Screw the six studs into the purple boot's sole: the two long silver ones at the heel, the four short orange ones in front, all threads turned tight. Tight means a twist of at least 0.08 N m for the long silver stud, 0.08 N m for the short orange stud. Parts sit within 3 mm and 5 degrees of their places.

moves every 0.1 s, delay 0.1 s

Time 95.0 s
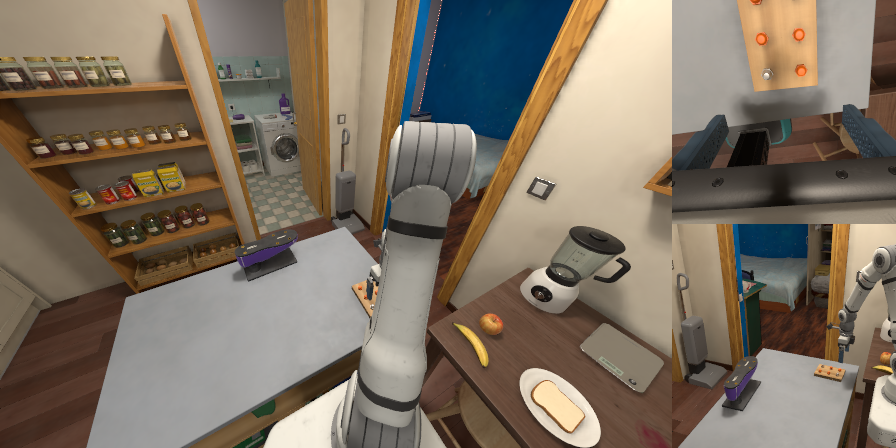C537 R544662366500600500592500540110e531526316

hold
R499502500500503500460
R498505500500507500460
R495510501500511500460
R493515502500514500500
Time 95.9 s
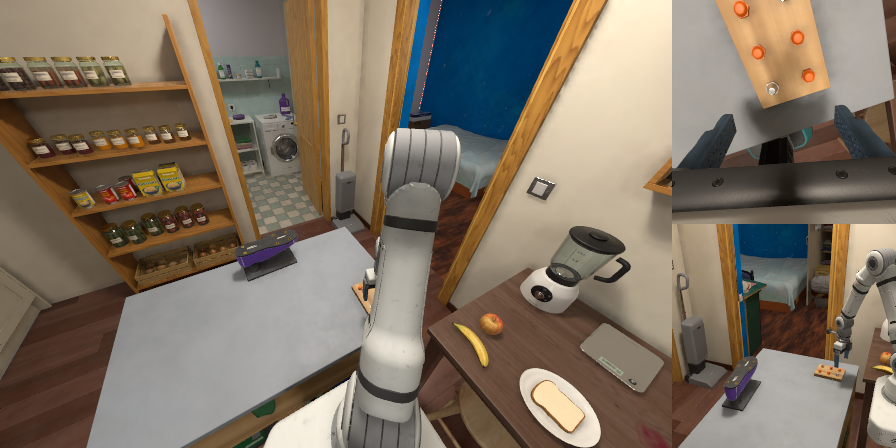C537 R540671367500600500599500516090e531530325

R494520502500513500460
R496516501501512500460
R498511500501509500462
R499507500500506501500
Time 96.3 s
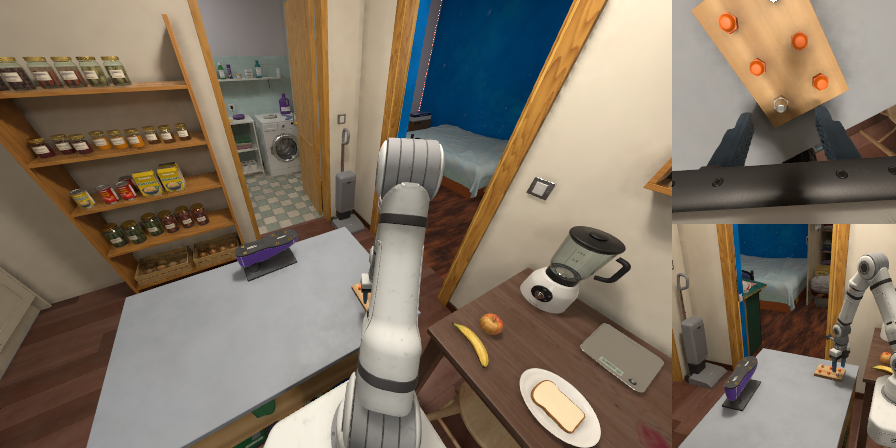C537 R537680368500600500600500496054e531536333

R499503500
R500501500500501500500
hold
hold
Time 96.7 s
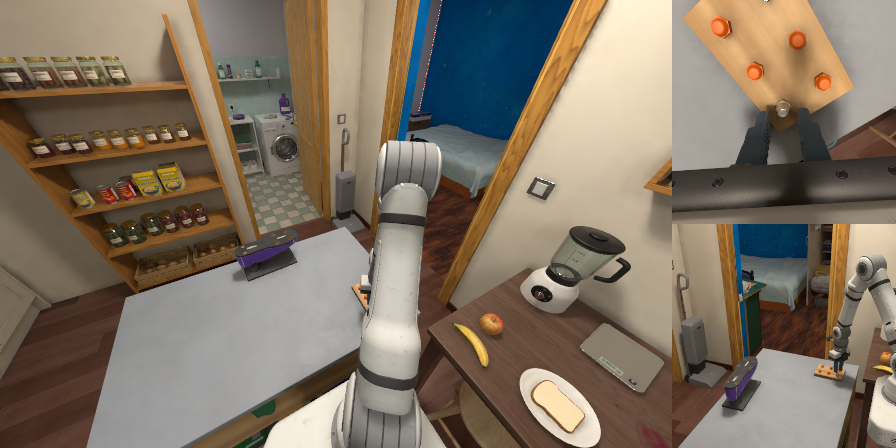C537 R537682368500600500600500490025e531537334

R500505500
R499511500
R499514500
R499512500
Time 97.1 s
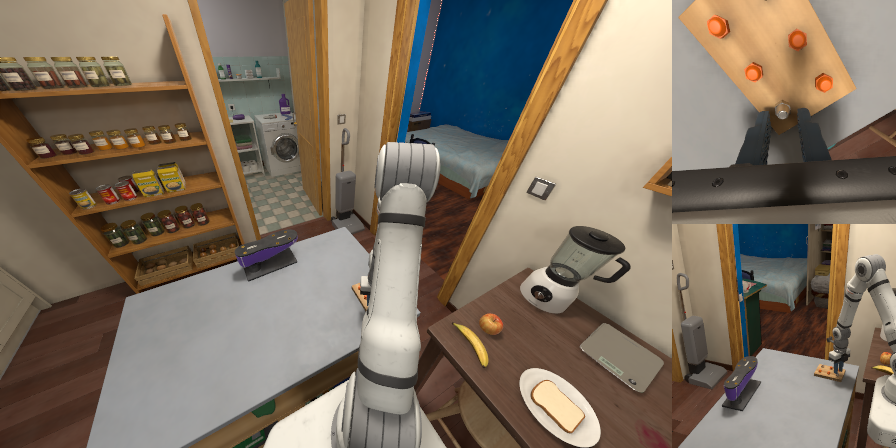C537 R537684368500600500600500490025e531538336

R500509500
R500506500
hold
R500501500
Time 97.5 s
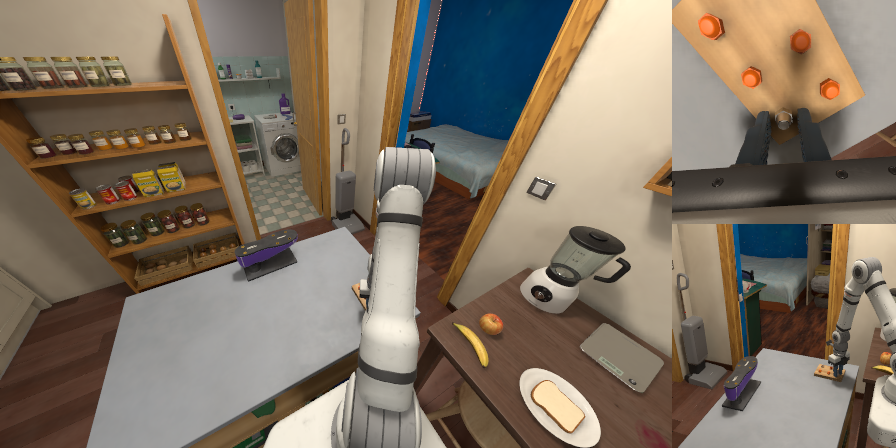C537 R537689368500600500600500491025e532542340

R500500500500500500475
hold
hold
hold
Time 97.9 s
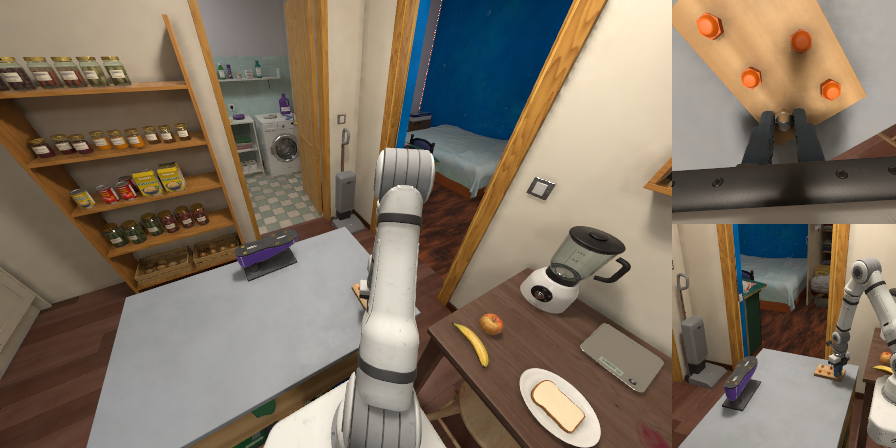C537 R537689368500600500600500491016e532542340

hold
hold
R500490500
R498479501500498500500
R487469504500488500500
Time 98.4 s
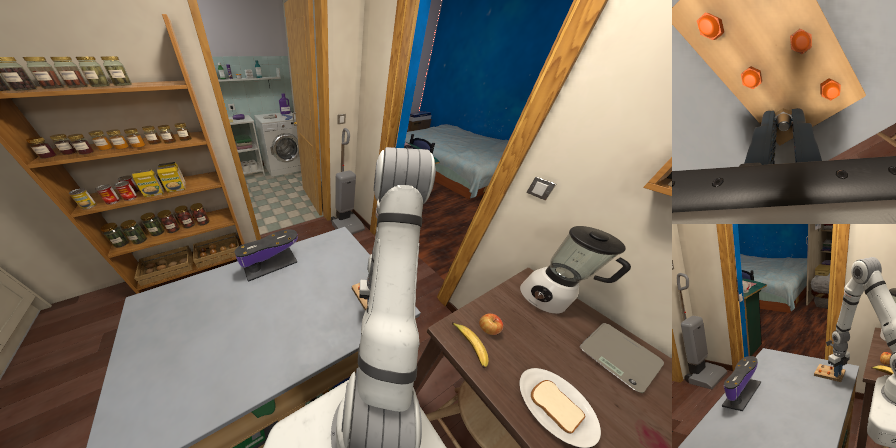C537 R537688368500600500600500491015e532541339

R474465509500476500500
R458464514500464500500
R447466518500457500500
R441469521500453501500
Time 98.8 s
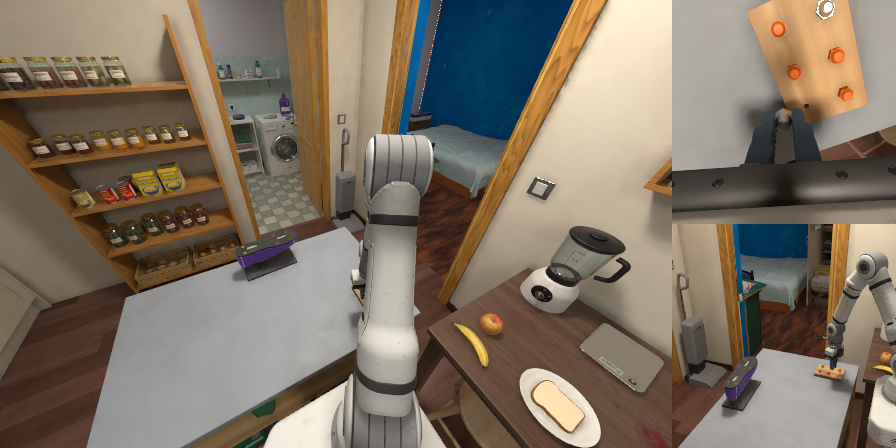C537 R526674371500600501597500523015e524532329

R439472521499452501500
R438475522499452501500
R437477522500453501500
R436479522500453501500
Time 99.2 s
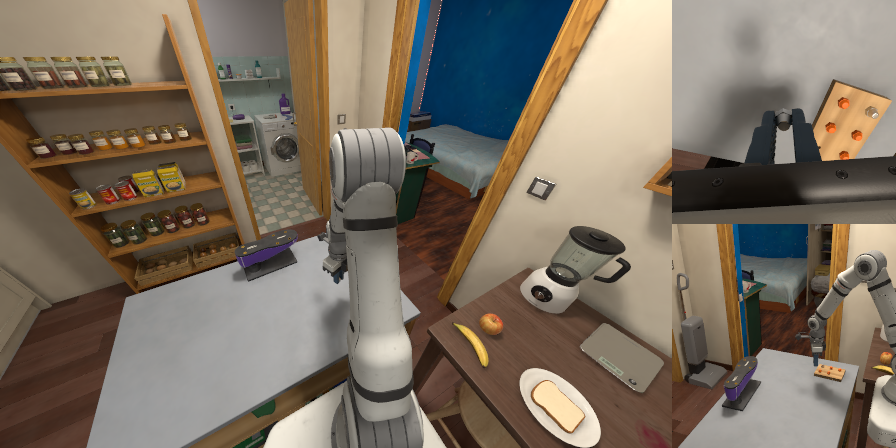C537 R501661380500600500560500580015e511529324

R436480522500452501500
R435482523500452501500
R435483523500452501500
R435484523500453501500
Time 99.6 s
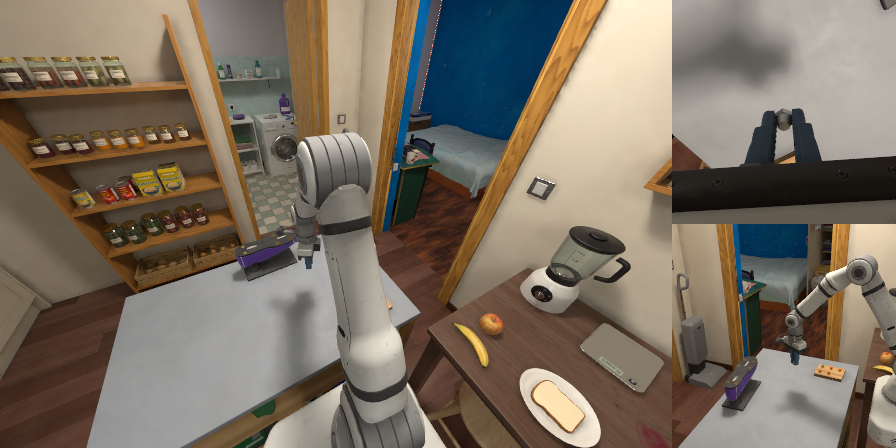C537 R474652389500600500495500600015e499532325

R435485523500453501500
R435486523500453501500
R434488523500452501500
R434490523500452501500
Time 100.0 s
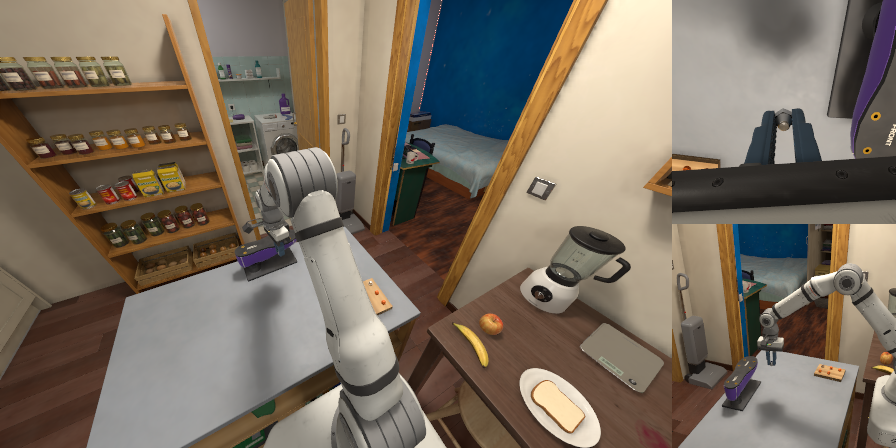C537 R446646399500600499432501573015e487540330

R435493523501453501500
R440498521501457501500
R448503518500462501500
R465508513500470501500
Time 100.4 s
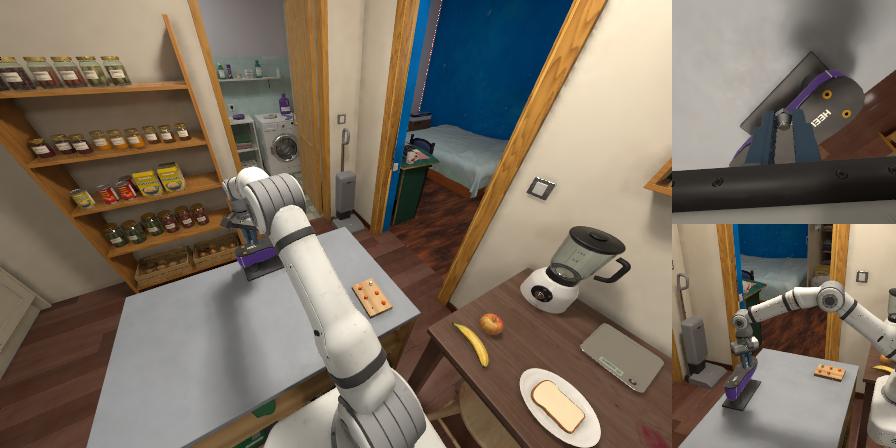C537 R419642408500600500401500514015e472556337

R481511508500480501500
R493508503501490501500
hold
hold
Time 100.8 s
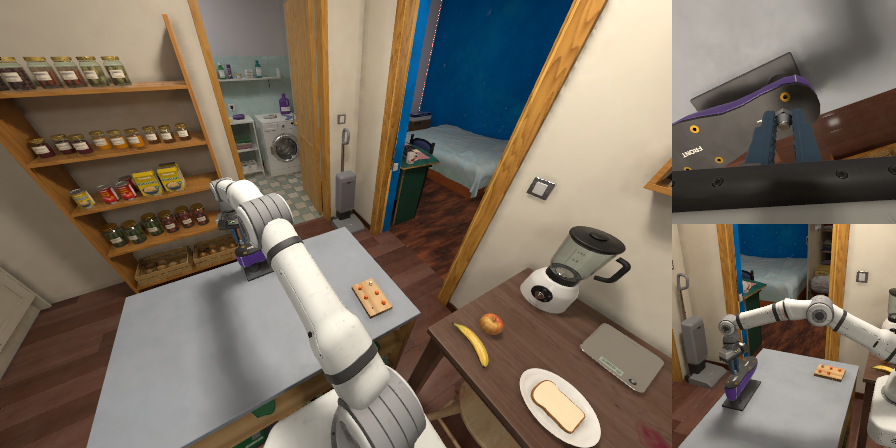C537 R408646411500600500402500482015e465567341

R501499500500500500500
hold
R500501500
R500506500
R500512500
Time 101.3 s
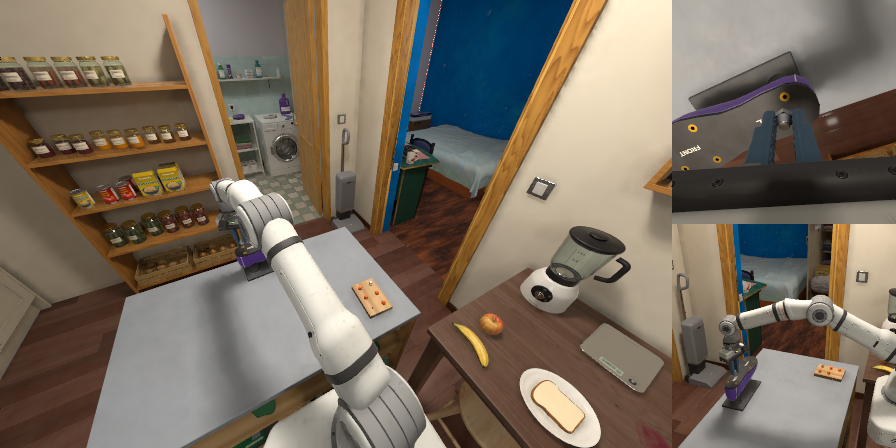C537 R408646411500600500402500481015e465567341

R500515500500499500500
R500513499
R500508499
hold
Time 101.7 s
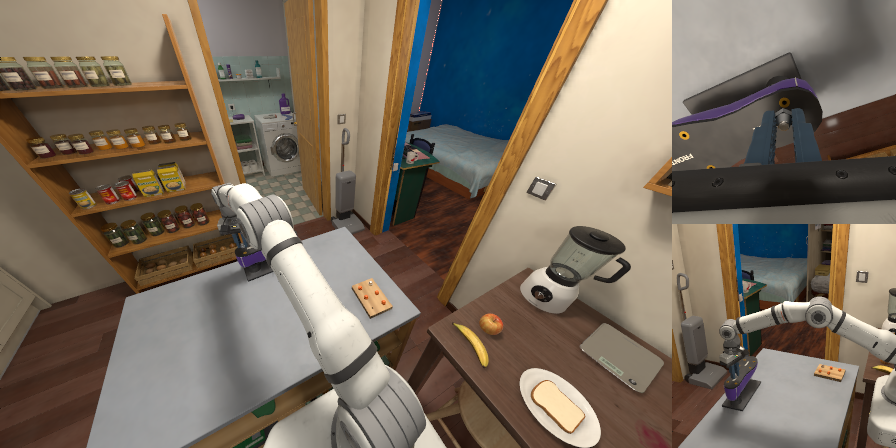C537 R408652411500600500402500480015e465568341

hold
hold
R500504500
R499509499
R500512499
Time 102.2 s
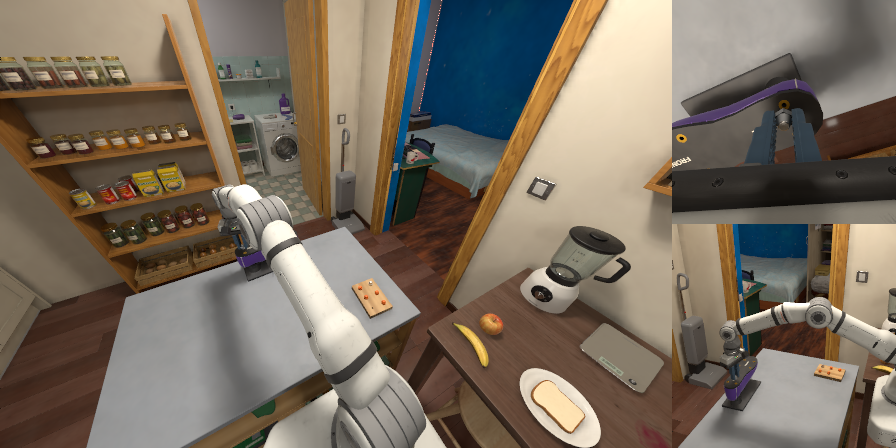C537 R408653411500600500402500480015e464569342

R500511499
R500508500
R500506500
R500504500
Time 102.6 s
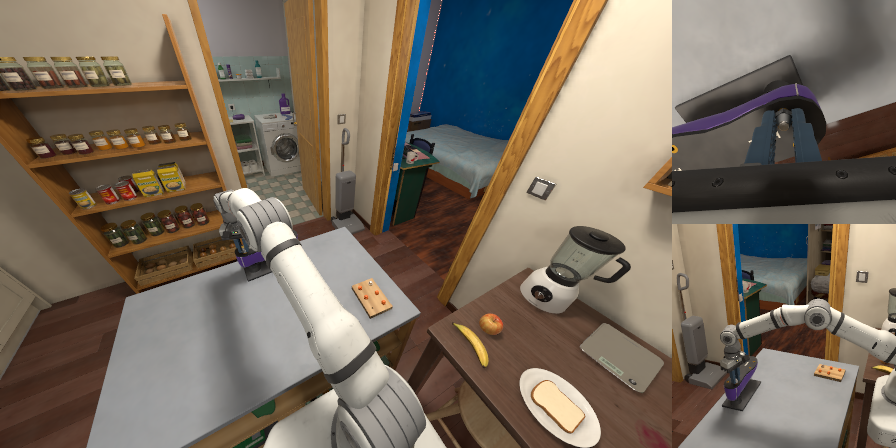C537 R408658411500600500402500480015e464571342

hold
R500502500
hold
hold
R500502500500525500500
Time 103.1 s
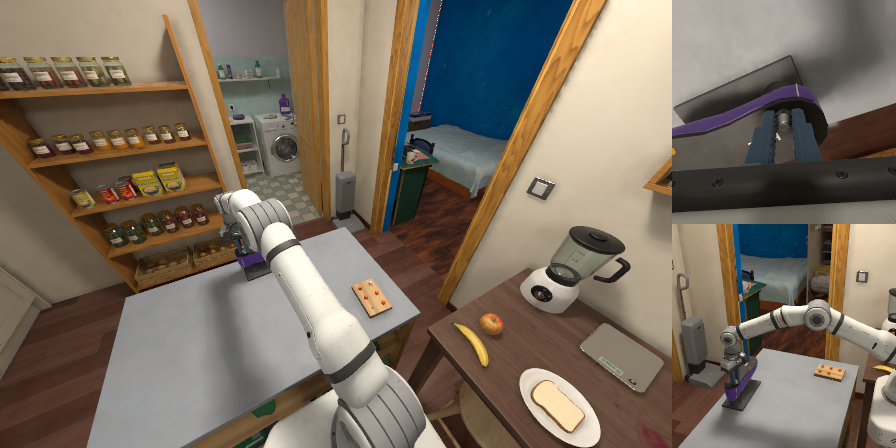C537 R408658411500600500402500480015e463571342

R500502499500550500500
R500502499500561500500
R500502499500562499500
R499502499500562499500
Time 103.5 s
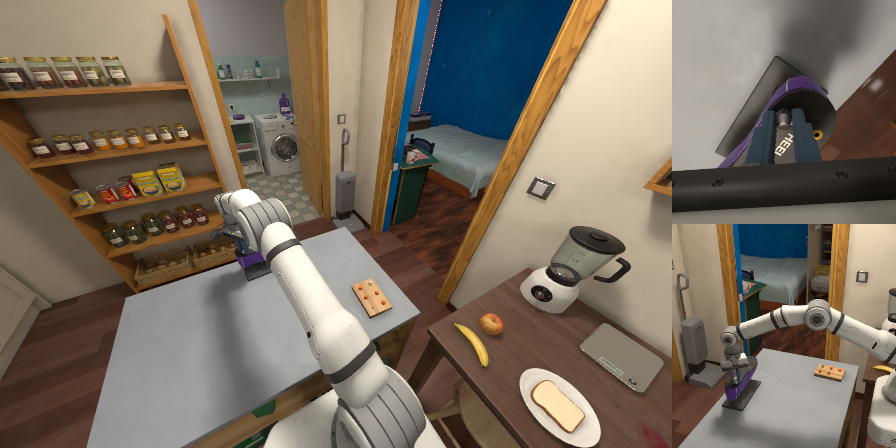C537 R408658411500600500411500546015e464571342

R499502500500562500500
R499502500500562500500
R499502500500562500500
R499502500500562500500
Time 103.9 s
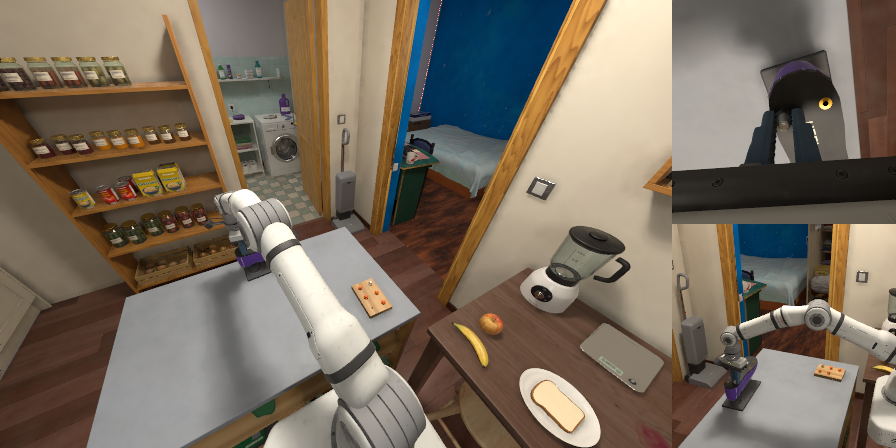C537 R408658411500600500481500598015e463571342

R499502500500562500500
R499501500500562500500
R499501500500562500500
R499501501500562500500
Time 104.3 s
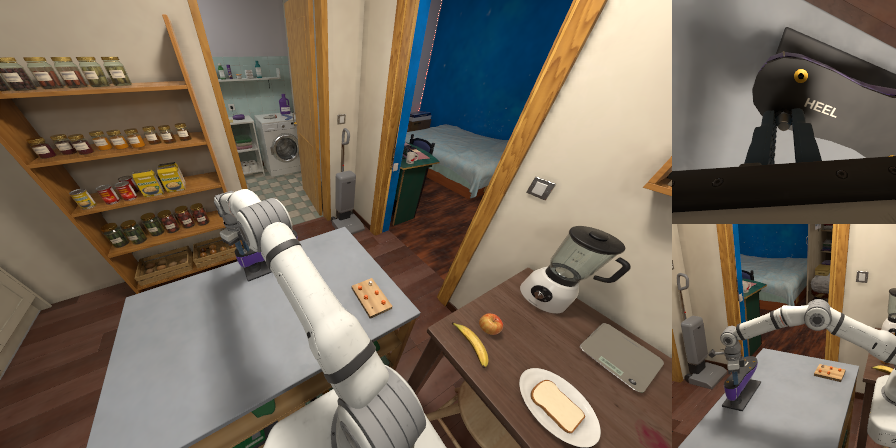C537 R408658411500600500565500576015e463571342

R500501501500562500500
R500501501501562500500
R500501501501562499500
R500501501500562500500
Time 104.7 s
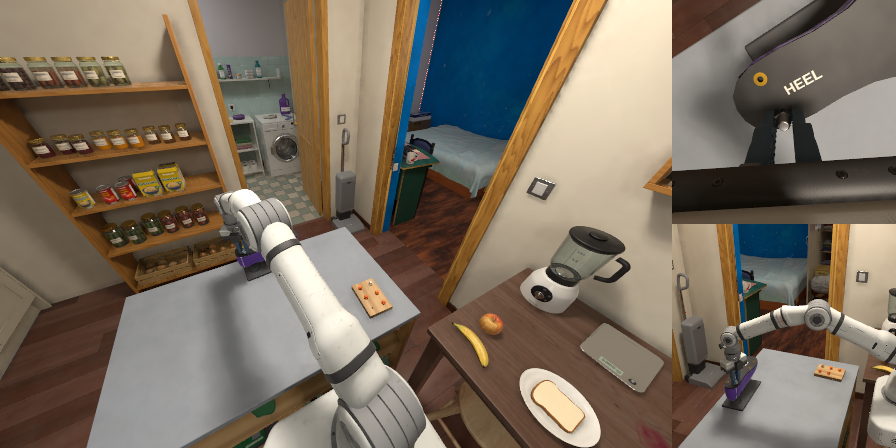C537 R408658411500600500600500497015e464571342

R500501501500562500500
R501501501500562500500
R501501501501561499500
R501501501500561499500
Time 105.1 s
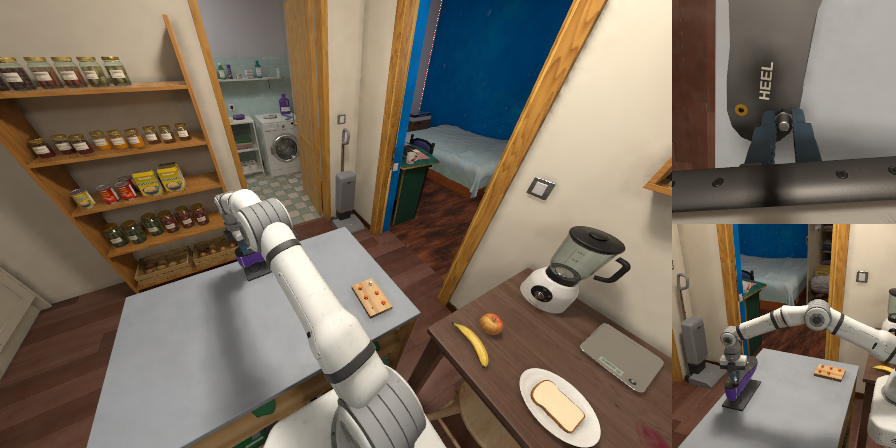C537 R408658411500600500559500420015e464571342

R501501500500562500500
R501501500500562499500
R501501500500558499500
R501501500500540499500
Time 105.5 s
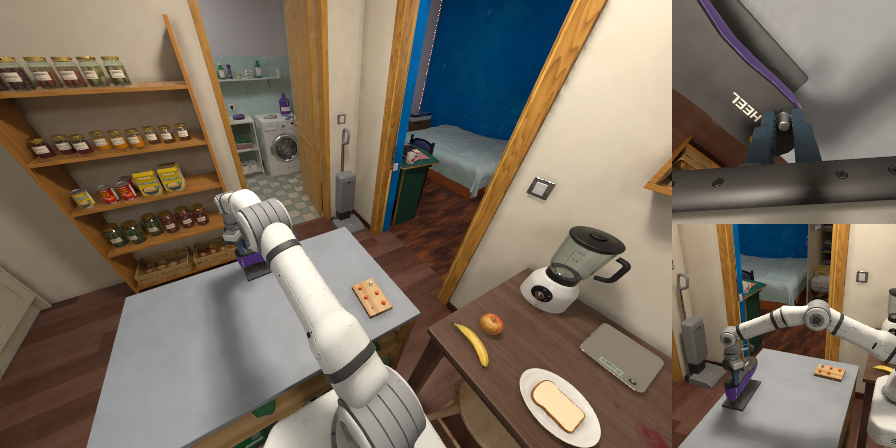C537 R408659411500600500474500403015e464571342

R501501500500521500510
R501501500500508500500
hold
R501500500500500499500
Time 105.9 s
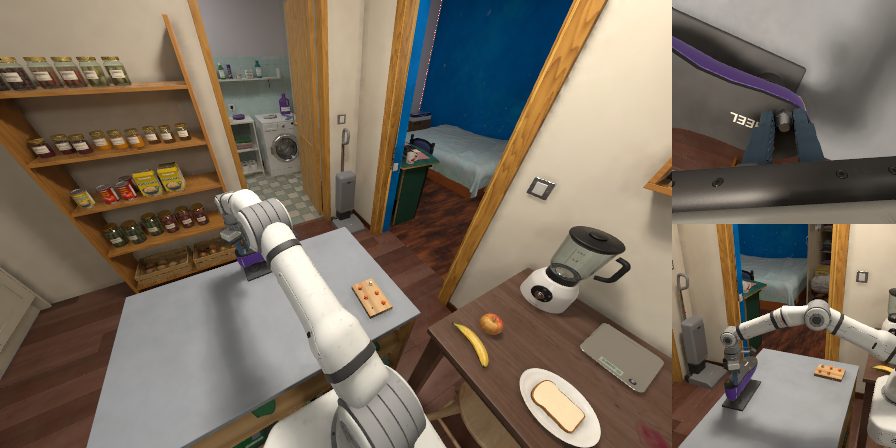C537 R408659411500600500447499415023e464571342

R501499499500496500500
R500500499500476500500
R500500500500454500500
R500500500500443500500
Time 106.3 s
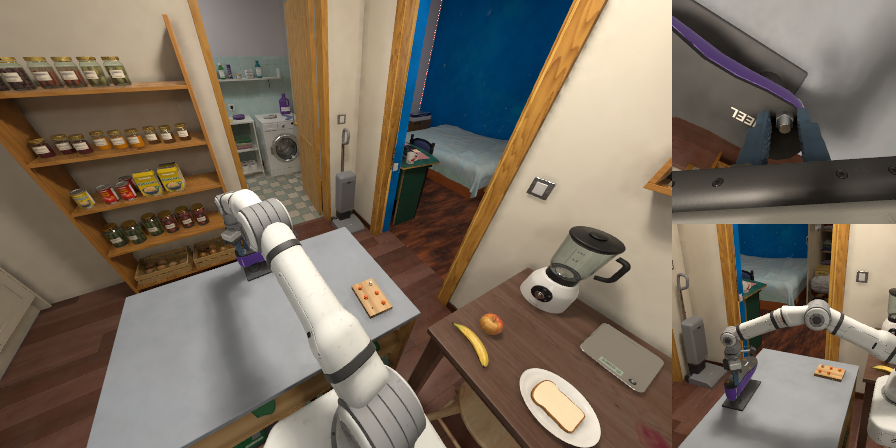C537 R408659411500600500468500405025e464571342

R500499500500441501500
R500499499500440501500
R500500500500440500500
R500500500500440500500
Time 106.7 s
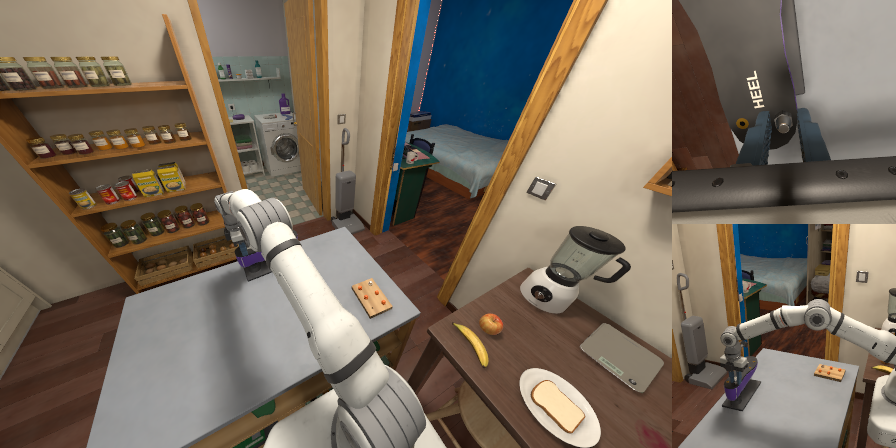C537 R408659411500600500552500415025e464571342

R500500500500441500500
R500499500500441500500
R500499500500440500500
R500500500499440500500
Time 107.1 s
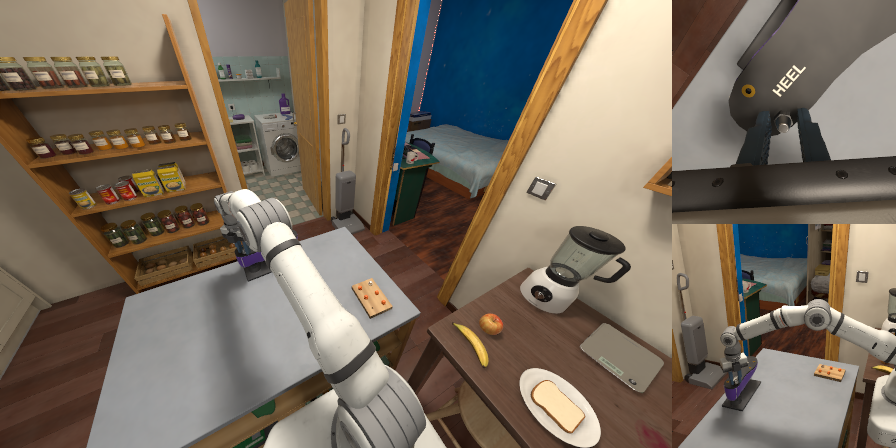C537 R408659411500600501599500485025e464571342

R500500500499441500500
R500500500500441500500
R500500499500440500500
R500499499500440500500
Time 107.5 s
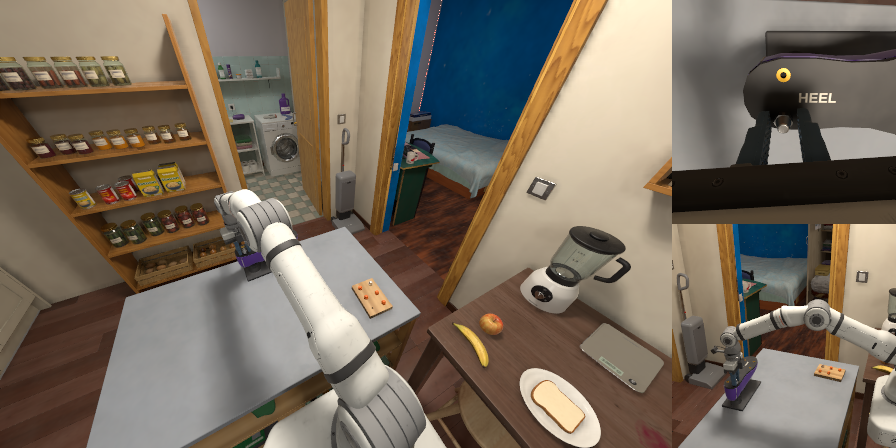C537 R408659411500600500575500566025e464571342

R500500500500441500500
R501500500500441500500
R501500499499440500500
R500499500499440500500
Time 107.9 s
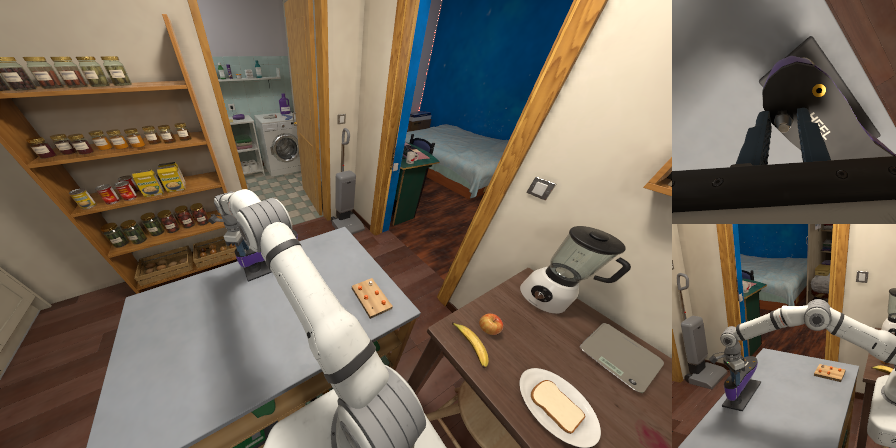C537 R408659411500600500498500600025e464571342

R500500500500441501500
R500500500500441501500
R500499500500440500500
R500499500500440500500
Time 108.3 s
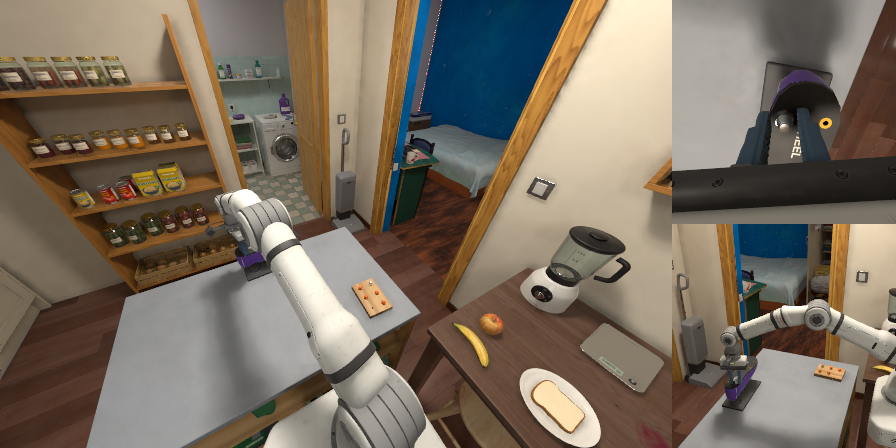C537 R408659411500600500422500563025e464571342

R500500499500444500475
R501500499500465500500
R500500500500487500500
hold
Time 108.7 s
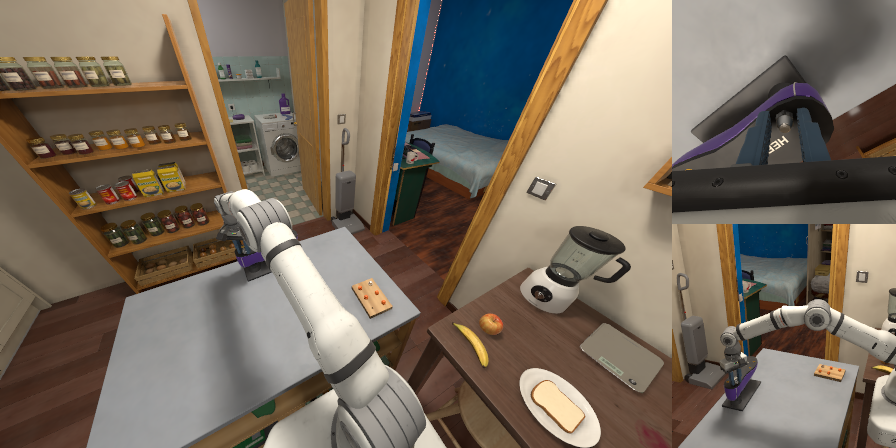C537 R408659411500600500400500503020e463571342

hold
hold
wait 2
R501500500500525500500
R501500500500550500500
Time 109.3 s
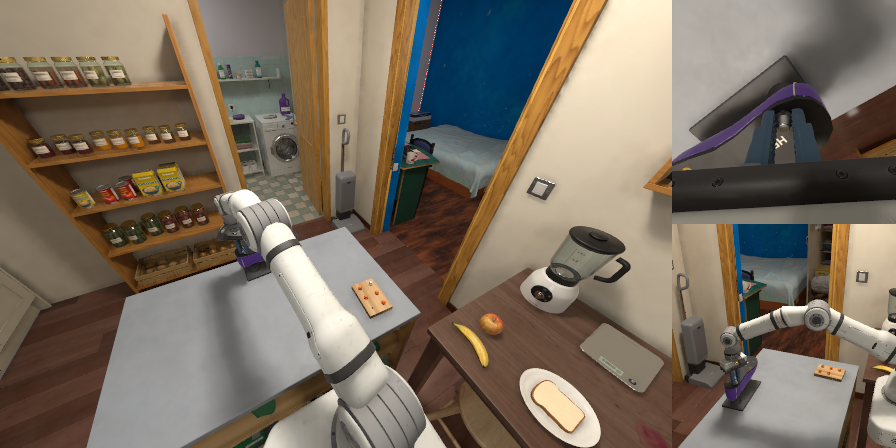C537 R408659411500600500400500503015e463571342

R501500500500560500500
R501500500500561500500
R501500500500561499500
R501500500500561499500
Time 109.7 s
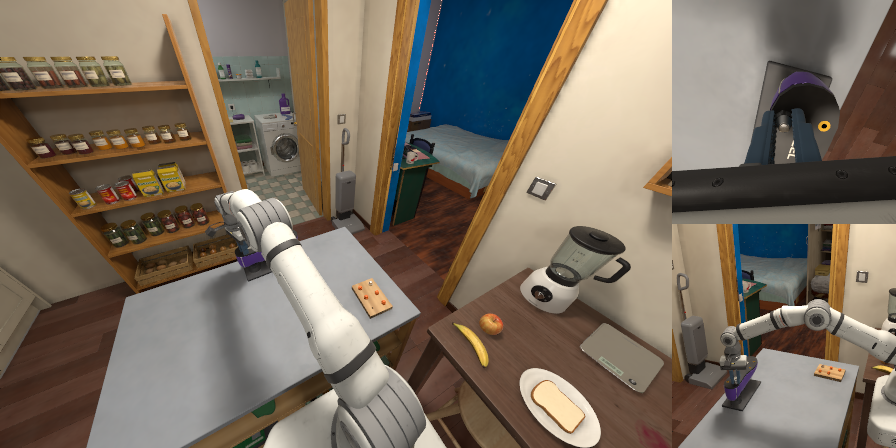C537 R408659411499600500432500574015e464571342

R501500500500561499500
R501500500500562499500
R501500500500562499500
R501500500500561499500
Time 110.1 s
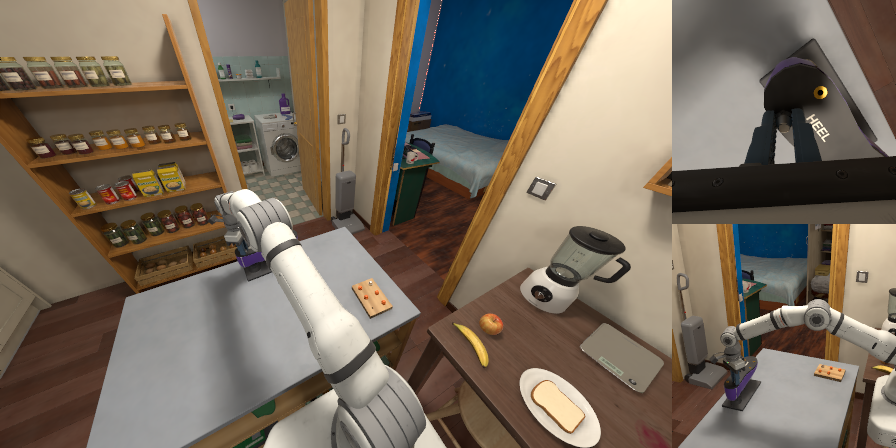C537 R408659411500600500515500599015e464571342

R501500500500561499500
R501500500500561499500
R501500500500561499500
R501500500500562499500
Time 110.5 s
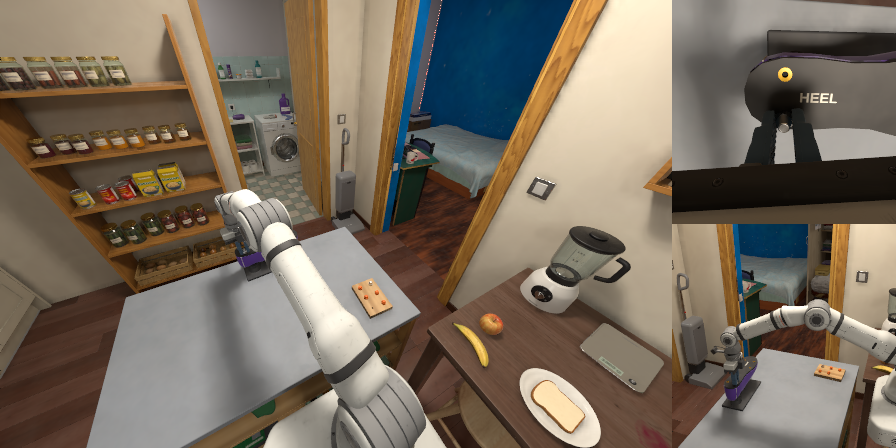C537 R408659411500600500587500550015e464571342

R501500500501562499500
R501500500501561499500
R501500500500561500500
R501500500500561500500
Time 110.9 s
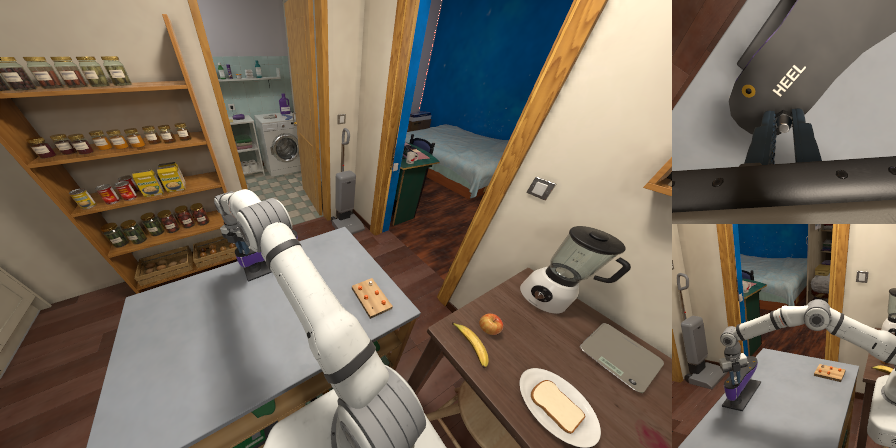C537 R408659411500600500593500463015e464571342

R501500500500561499500
R501500500500562499500
R501500500500562499500
R501500500500560499500
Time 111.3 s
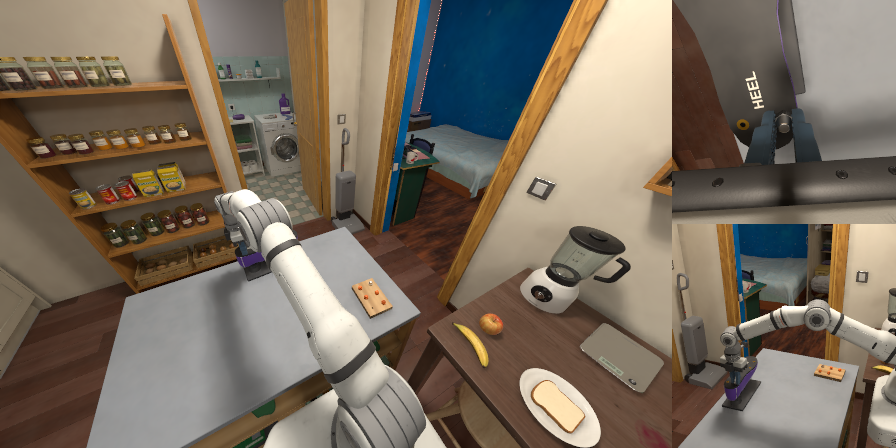C537 R408659411500600500529500404015e464571342

R501500500500555499500
R500500500501547499500
R501500500501533499500
R501500500500518500510
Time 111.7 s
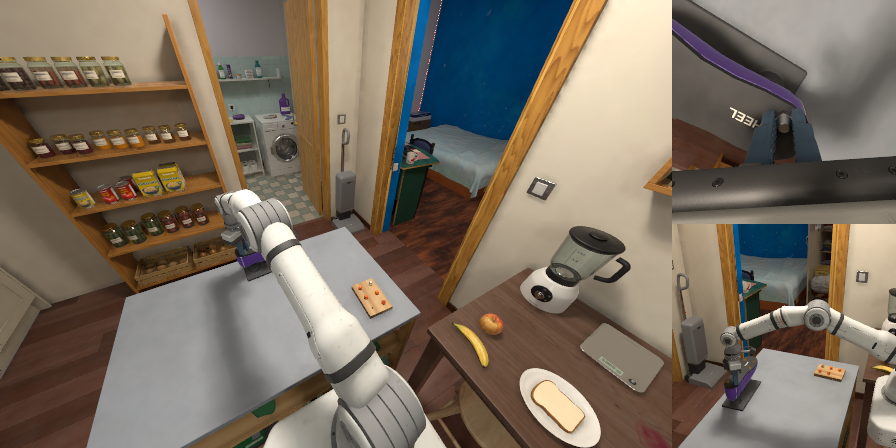C537 R408659411500600500451500413015e464571342

R501500500500508500500
hold
hold
R499499499500495500500
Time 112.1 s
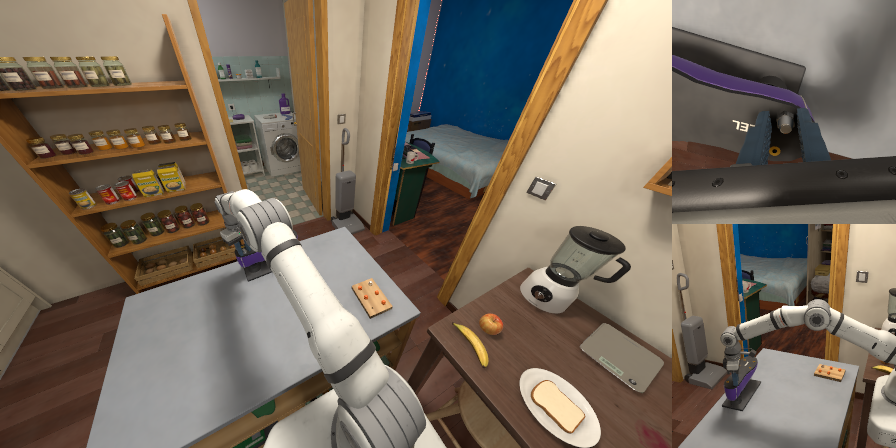C537 R408659411500600500437500422025e464571342

R500499500500475500500
R500499500500454500500
R500500500500443500500
R500500500500441500500
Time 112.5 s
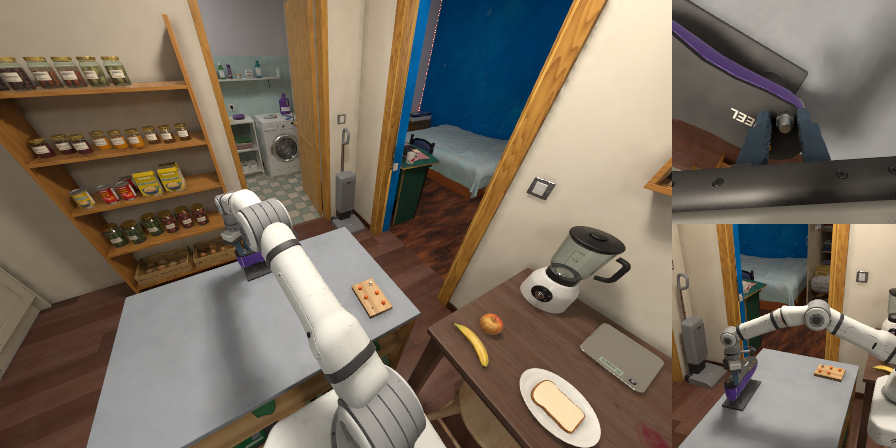C537 R408659411500600500467500406025e464571342

R500500500500440501500
R500500499499440501500
R500499500500441500500
R500499500500441500500
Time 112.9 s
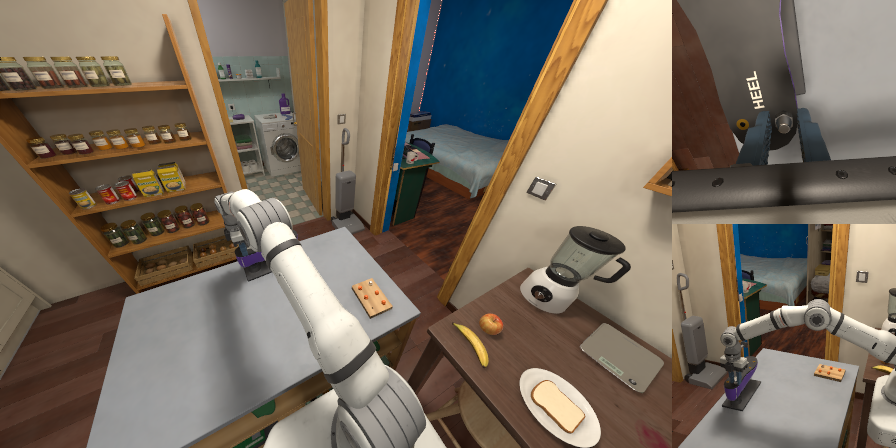C537 R408659411500600500551500414025e464571342

R500500500500440500500
R500500500500440500500
R500500500500440500500
R500499499499441500500
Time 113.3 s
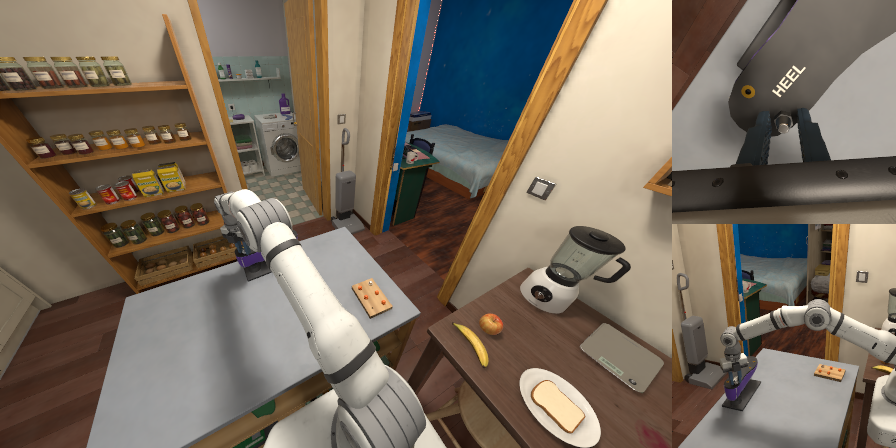C537 R408659411500600500599500484025e464571342

R500499499499441500500
R500500500500441500500
R500500500500440500500
R500500500500440500500
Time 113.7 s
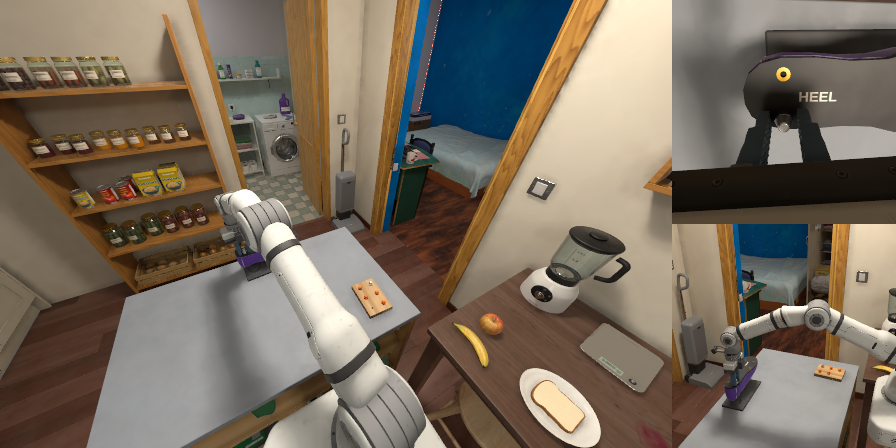C537 R408659411500600500576500565025e464571342

R501500500500440500500
R501500500500441500500
R500499500499441501500
R500499500499441500500
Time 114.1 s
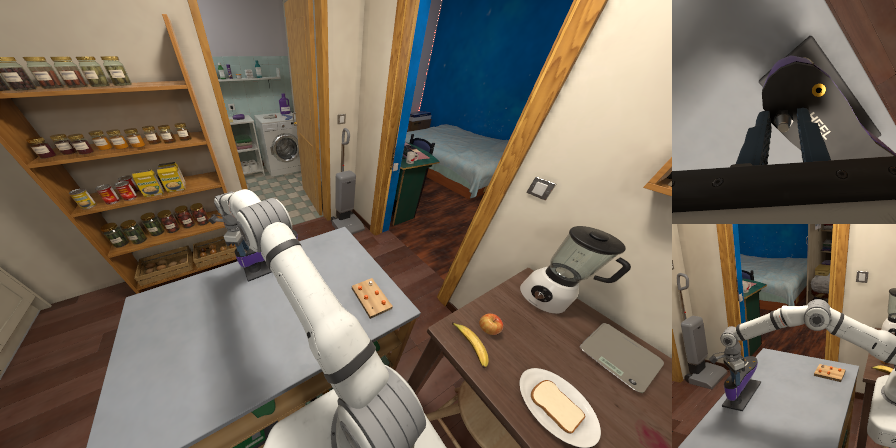C537 R408659411500600500499500600025e464571342

R500500500500440500500
R500500499500440501500
R500499499500440501500
R501499500500445500475
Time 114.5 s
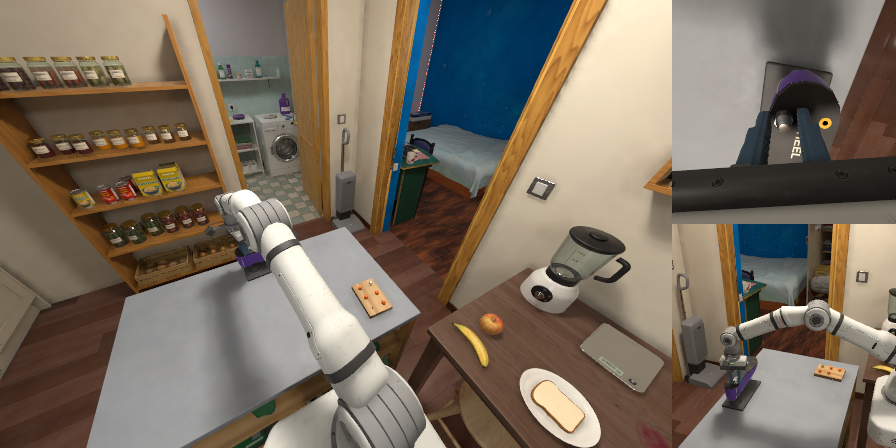C537 R408659411500600500423500563025e464571342

R500500500500465500500
R500500500500487500500
R500500500
R500500499500500500500
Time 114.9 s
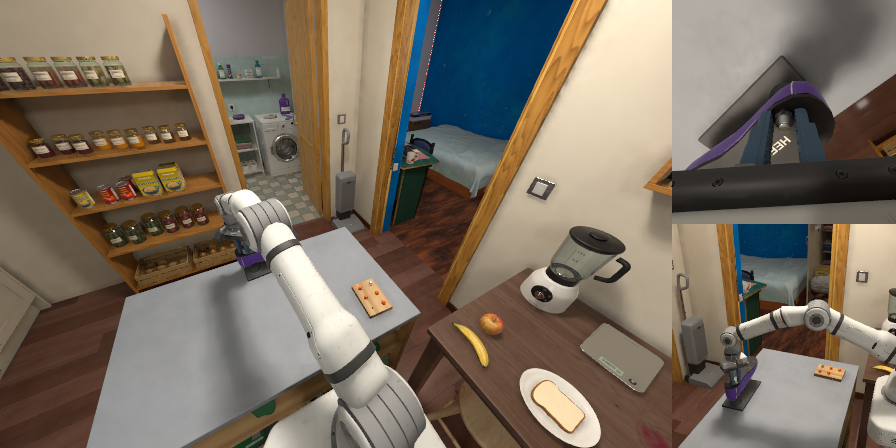C537 R408659411500600500401500515016e464571342

hold
hold
hold
R501500499500525500500
R501500499500550500500
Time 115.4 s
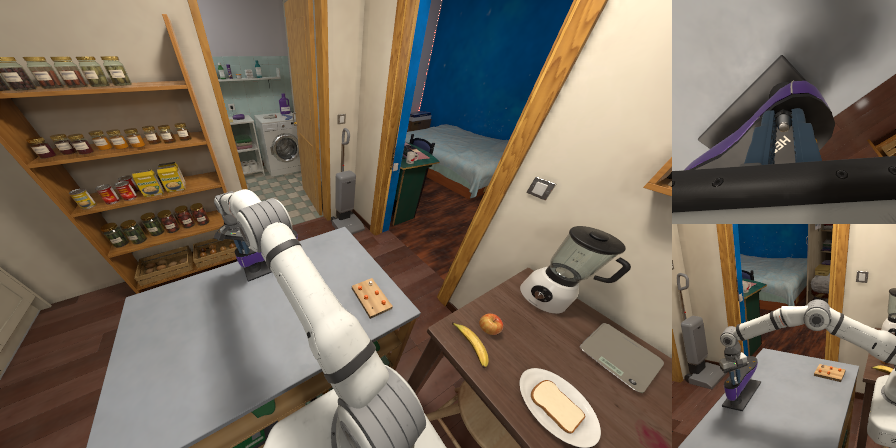C537 R408659411500600500402500519015e463571342

R500500499500561500500
R500500500500562500500
R500500500500562499500
R500500500500561499500
